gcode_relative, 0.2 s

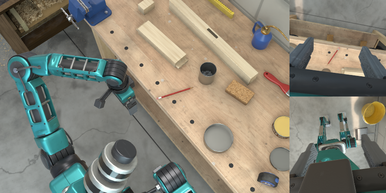R 269 -92 324, 0 0 -100, 0 -100 0, 94. L 337 241 305, 0 -1 -100, 0 100 -1, 94. Camera 172 -197 1364, 20 35 -92, 79 -61 -6

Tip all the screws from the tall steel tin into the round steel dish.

T2 G91 G1 X5.3 Y9.0 Z0.0 A-1.1 B-1.6 C-0.4 S94.0
